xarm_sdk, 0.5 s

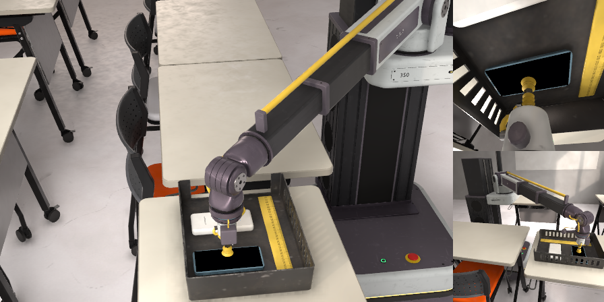R 688 -601 747, 0 0 -100, 0 100 0, 40. Camera 1732 -702 1627, -85 8 -51, 11 99 -2
arm.set_servo_cartesian([687.9, -600.8, 747.4, 180.0, 0.0, 180.0])
arm.set_gripper_position(850)

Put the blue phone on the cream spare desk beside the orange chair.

arm.set_servo_cartesian([689.1, -600.3, 728.3, 180.0, 0.0, 180.0])
